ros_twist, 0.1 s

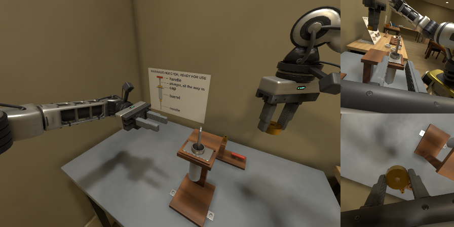R 412 -266 315, 0 0 -100, -12 99 0, 42. L 453 28 296, -53 -85 0, -85 53 0, 34. Base. Camera 131 -1 505, 88 -1 -48, -1 -100 0

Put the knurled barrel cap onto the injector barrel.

right_twist: {linear: {x: -0.030, y: 0.211, z: 0.160}, angular: {x: 0.02, y: 0.00, z: 0.93}}
right_gripper: {position: 0.034}
left_twist: {linear: {x: 0.000, y: 0.000, z: 0.000}, angular: {x: 0.00, y: 0.00, z: 0.00}}
left_gripper: {position: 0.034}
cmd_vel: {linear: {x: 0.000, y: 0.000}, angular: {z: 0.00}}
